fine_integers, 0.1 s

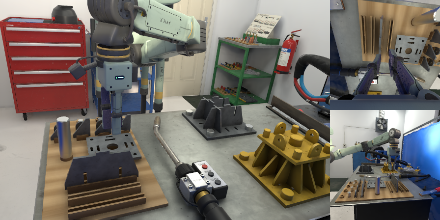R 773 -223 172, -1 0 -100, -100 -8 1, 20. Base. Camera 1265 -314 432, -84 36 -40, 36 93 8
77284,-22291,17217,23055,-21298,-161,2002,0,0,0

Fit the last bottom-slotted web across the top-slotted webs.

78787,-24737,15599,22241,-22194,-44,2001,3,3,1
